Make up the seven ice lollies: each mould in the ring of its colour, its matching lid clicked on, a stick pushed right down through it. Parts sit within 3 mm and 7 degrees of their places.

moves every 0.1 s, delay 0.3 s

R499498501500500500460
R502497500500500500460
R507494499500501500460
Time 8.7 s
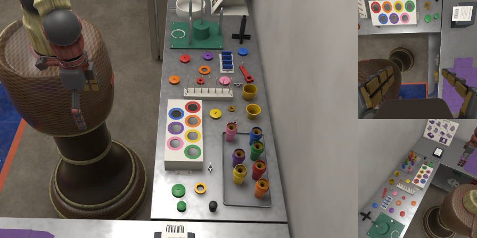C552 R433693406500600500498500400132e398553475

R520495497
R535500495500502500500
R547507492500503500460
R552511490500503499460
R554514490500503499460
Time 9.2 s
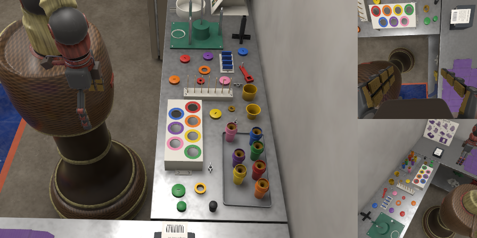C552 R438691405499600500496500400126e400553474

R554515491500503499460
R554516491500503498460
R553516491499503498464
R553517491499503499500
R554518491500503499500
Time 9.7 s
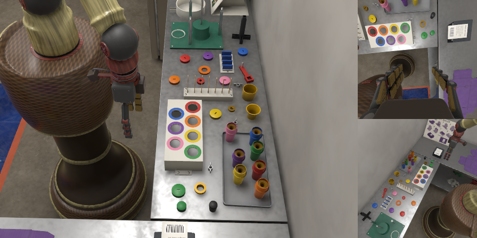C552 R466699399499600500490500400082e415559460

R554518491500503498500
R553518490499503498500
R553518490499503498500
R553519491500503499500
R553519491500503499500
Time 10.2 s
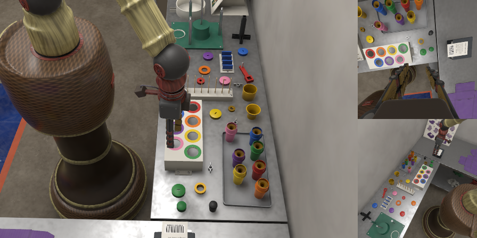C552 R495709393499600500485500401051e435570449

R553520490499503499500
R552520490499503498500
R552521491499503498500
R552521491499503498500
R551522491500503499500
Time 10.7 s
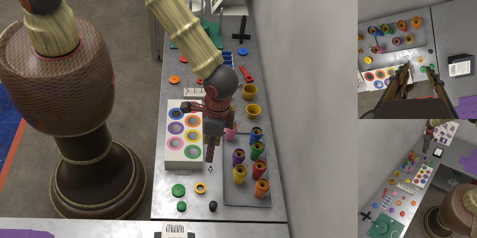C552 R523719388499600500480500402051e454586441

R551524490500503499500
R549526490499503499500
R543527492
R534526494499502498500
R521522496
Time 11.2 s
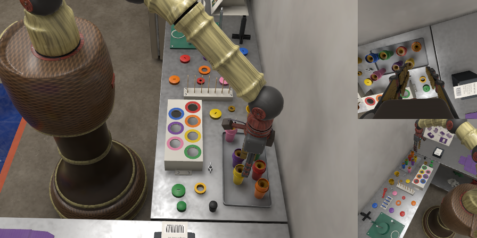C552 R550732382499600501474500403051e472610435

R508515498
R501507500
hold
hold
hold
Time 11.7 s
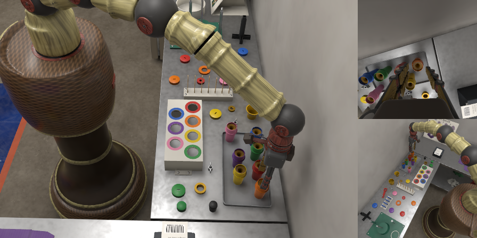C552 R563744379499600500472500404051e481632432

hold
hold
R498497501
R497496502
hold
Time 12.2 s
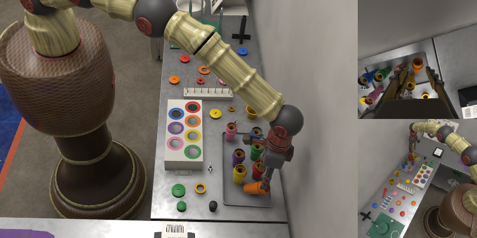C552 R563744379500600500472500404051e482633432

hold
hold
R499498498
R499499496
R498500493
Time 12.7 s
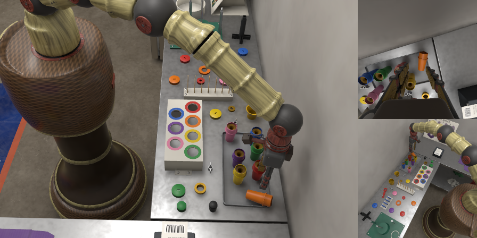C552 R563744379500600500472500404051e481632432

R498501492
R499503493
R499507495500501500500
R499512498
R498515500500500500500
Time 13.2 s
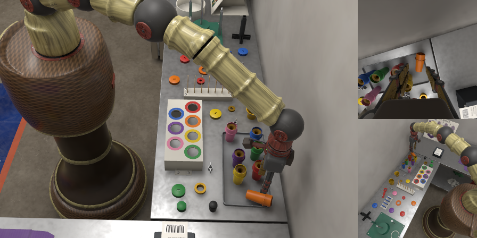C552 R563745376500600500472500404051e481635431

R498514502
R498510502500500500482
R499504502
R498502502
hold
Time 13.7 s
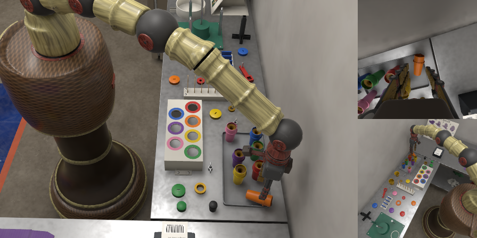C552 R563753374499600500471500404051e482642429

hold
hold
hold
hold
hold
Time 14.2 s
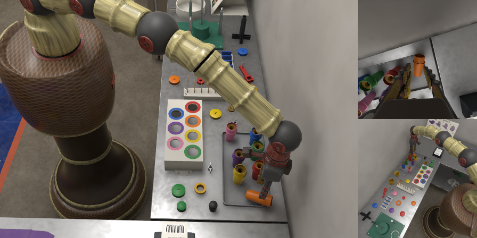C552 R563754375499600500471500404034e482644429

hold
hold
R498497502
hold
R498497502
hold
hold
R498498502500500499515
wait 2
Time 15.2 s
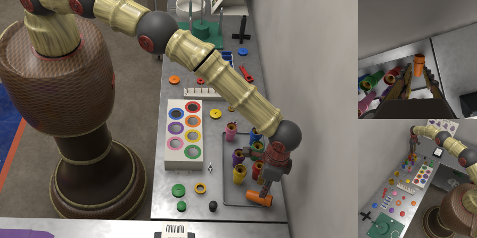C552 R563754375499600500471500404033e482644429

hold
R498497501
hold
hold
hold
hold
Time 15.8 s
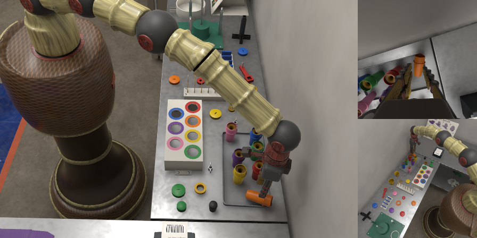C552 R563754375500600500471501404033e482643429

hold
R498498502
R496499502499501500500
R494501502499503500500
R492505502500504500500
R491508501500505500500
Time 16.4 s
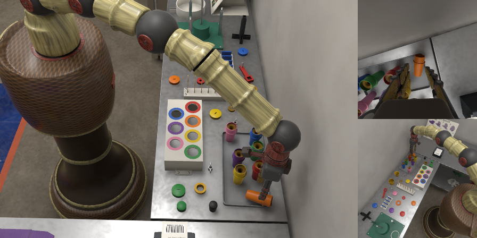C552 R563754375500600500471501404048e482643429

R492513501500504500500
R494516502500503500500
R496517502
R497515502
R498511501
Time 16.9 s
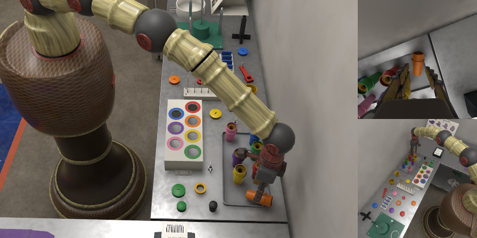C552 R560758375500600500465500406048e481643429

R498508501
R499503501
R498501502
R498500502
hold
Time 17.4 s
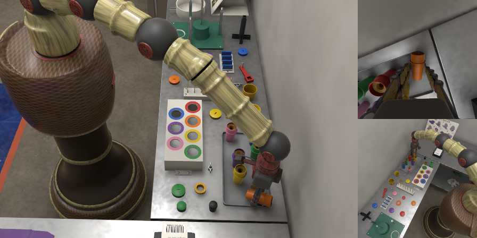C552 R559766375500600500464500407048e482649429

R499497501500500499482
hold
hold
hold
hold
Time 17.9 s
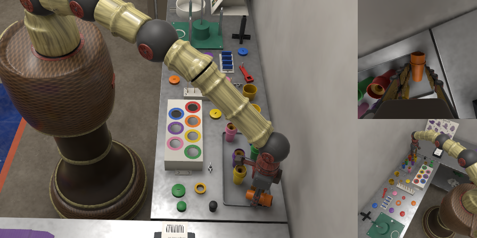C552 R559767375500600500464500407048e482649429

hold
hold
hold
R498498501499500500494
hold
